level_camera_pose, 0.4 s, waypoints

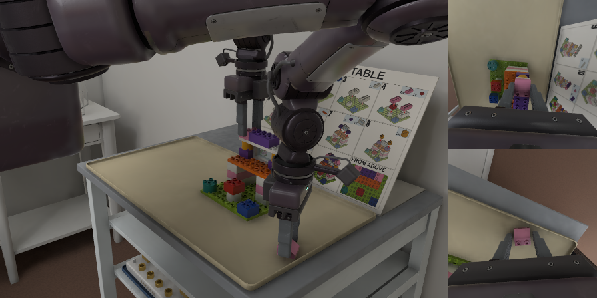R 112 397 605, 0 100 0, -38 0 -92, 42. L 58 283 876, 0 100 0, 79 0 61, 31. Base. Camera 422, 0 35 94, 100 0 0
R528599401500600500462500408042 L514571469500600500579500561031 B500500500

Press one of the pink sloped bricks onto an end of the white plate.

R528599401500600500462500408002 L514571469500600500579500561046
